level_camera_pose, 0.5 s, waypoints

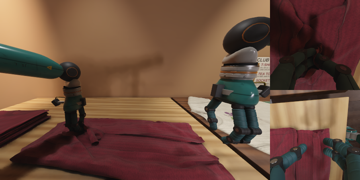R 241 172 216, 0 100 0, -1 0 -100, 33, tips 0 -25 146, 12 24 147, -12 24 147. L -242 250 339, 0 100 0, 0 0 100, 0, tips 0 5 146, 12 -7 148, -12 -5 147. Base. Head 0 14. Camera 288, 0 24 97, 100 0 0
R560543304500600500499500400033t500500500i500500500m500500500 L440562335500600500500500600000t500500500i500500500m500500500 B500500500 E500500

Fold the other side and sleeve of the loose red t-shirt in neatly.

Rt500500501 L440563336500600500500500600000t500507497i500492497m500492498 E500499
